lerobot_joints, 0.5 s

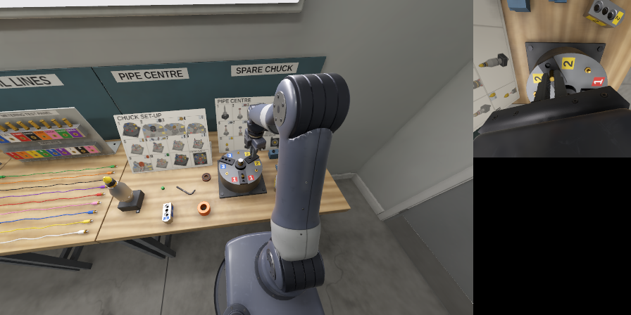R joints -3 34 87 0 59 73, 511 23 128, -1 0 -100, -94 -34 0, 11. Torso joints 538. Base. Head -5 50. Camera 18 147 699, 64 -6 -77, -9 -100 0
{"j1.pos": -2.8, "j2.pos": 34.2, "j3.pos": 86.9, "j4.pos": 0.1, "j5.pos": 59.1, "j6.pos": 73.1, "grip.pos": 10, "t1.pos": 538.2, "forward.pos": 0.0, "left.pos": 0.0, "turn_left.pos": 0.0, "pan.pos": -5.1, "tilt.pos": 50.1}

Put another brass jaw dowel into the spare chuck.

{"j1.pos": -2.8, "j2.pos": 34.8, "j3.pos": 87.1, "j4.pos": 0.2, "j5.pos": 58.2, "j6.pos": 73.2, "grip.pos": 0, "t1.pos": 538.2, "forward.pos": 0.1, "left.pos": 0.0, "turn_left.pos": 0.0, "pan.pos": -5.1, "tilt.pos": 50.1}
